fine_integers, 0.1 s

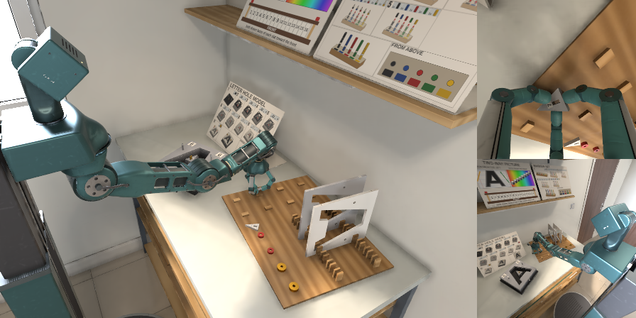R 653 86 862, 2 -18 -98, 11 -98 18, 21, tips 0 -18 136, 17 10 136, -17 10 135. Base. Camera 55 -792 1713, 42 72 -55, 87 -50 1
65260,8616,86155,29582,1596,148,2129,0,-1824,13602,1678,969,13581,-1665,962,13484,0,0,0

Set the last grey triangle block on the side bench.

65267,8619,88745,29583,1596,169,654,0,-1321,13284,904,484,13099,-1074,566,13179,7,0,-2
